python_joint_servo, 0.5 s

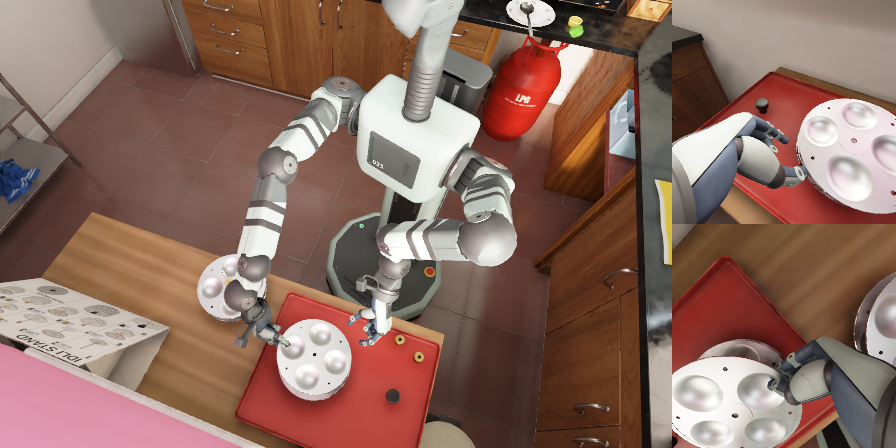R joints 104 -6 38 43 27 -55 65, 612 42 73, -18 82 -54, 21 -50 -84, 0, tips 12 30 104, 18 40 105, 4 40 103, -8 34 49. L joints 129 18 41 133 64 31 107, 484 168 98, 58 -43 -69, -33 -90 29, 25, tips 13 -13 105, 12 -65 105, 5 -37 62, -8 -34 55. Torso joints 674. Base. Camera 707 275 1049, -39 -30 -87, -62 78 0
right.servo_j([1.808, -0.111, 0.660, 0.753, 0.468, -0.964, 1.141])
right.gripper.move(0.000)
right.move_thumb(0.012, 0.030, 0.104)
right.move_index(0.018, 0.040, 0.105)
right.move_middle(0.004, 0.040, 0.103)
right.move_ring(-0.008, 0.034, 0.049)
left.servo_j([2.244, 0.317, 0.719, 2.321, 1.116, 0.543, 1.873])
left.gripper.move(0.025)
left.move_thumb(0.013, -0.013, 0.105)
left.move_index(0.012, -0.065, 0.105)
left.move_middle(0.005, -0.037, 0.062)
left.move_ring(-0.008, -0.034, 0.055)
torso.move(0.674)
base.move(0.000, 0.000, 0.000)

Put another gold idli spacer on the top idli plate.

right.servo_j([1.929, 0.093, 0.756, 0.946, 0.562, -1.048, 1.154])
right.move_thumb(0.016, 0.058, 0.090)
right.move_index(0.015, 0.025, 0.097)
right.move_middle(0.004, 0.029, 0.096)
right.move_ring(-0.008, 0.035, 0.047)
left.servo_j([2.294, 0.957, 0.532, 2.277, 0.520, 0.656, 0.613])
